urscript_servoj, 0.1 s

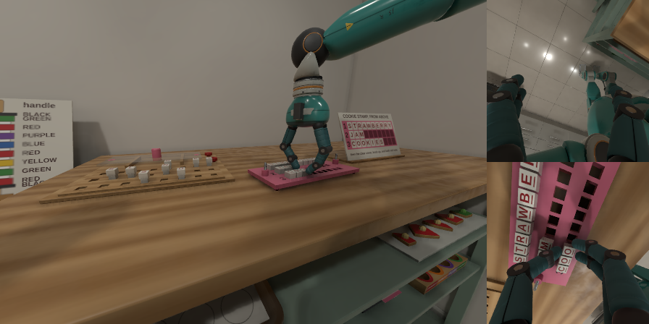R joints 97 123 -84 132 -78 73 29, 314 -421 38, -4 1 -100, -100 -1 4, 17, tips 0 -18 145, 12 14 146, -12 19 147. L joints 44 107 27 124 -48 115 -32, 288 332 258, 0 0 -100, 0 -100 0, 126, tips 0 75 145, 12 -74 147, -12 -74 147. Torso joints 399. Base. Head -46 14. Camera 163 -67 135, 68 -70 -24, -72 -70 0
servoj([1.6964, 2.1476, -1.4714, 2.3079, -1.3659, 1.2683, 0.5121]) # right
rq_move(221) # right
set_thumb([0.000, -0.018, 0.145]) # right
set_index([0.012, 0.014, 0.146]) # right
set_middle([-0.012, 0.019, 0.147]) # right
servoj([0.7609, 1.8664, 0.4761, 2.1689, -0.8450, 1.9998, -0.5648]) # left
rq_move(0) # left
set_thumb([0.000, 0.075, 0.145]) # left
set_index([0.012, -0.074, 0.147]) # left
set_middle([-0.012, -0.074, 0.147]) # left
set_torso([0.399])
set_base([0.000, 0.000, 0.0000])
set_head([-0.7999, 0.2451])

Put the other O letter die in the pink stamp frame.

rq_move(214) # right
set_thumb([0.000, -0.020, 0.145]) # right
servoj([0.7607, 1.8673, 0.4755, 2.1686, -0.8450, 1.9990, -0.5655]) # left
